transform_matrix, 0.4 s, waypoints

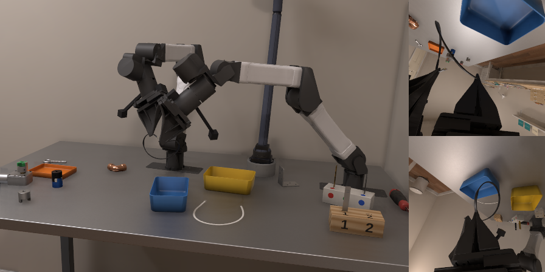R 296 -292 180, 40 49 -77, -92 25 -31, 0. L 359 -223 175, 32 -69 -65, 87 48 -8, 0. Camera 1321 158 434, -94 -26 -23, -28 96 3
right matrix: -0.043 -0.917 0.397 0.296 -0.833 0.252 0.492 -0.292 -0.551 -0.310 -0.775 0.180; gripper: 0.000
left matrix: -0.370 0.872 0.321 0.359 0.543 0.483 -0.687 -0.223 -0.754 -0.080 -0.652 0.175; gripper: 0.000

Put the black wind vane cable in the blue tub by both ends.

right matrix: 0.219 -0.930 0.296 0.298 -0.826 -0.015 0.564 -0.254 -0.520 -0.368 -0.771 0.182
left matrix: -0.369 0.879 0.301 0.356 0.582 0.472 -0.663 -0.214 -0.725 -0.069 -0.685 0.169
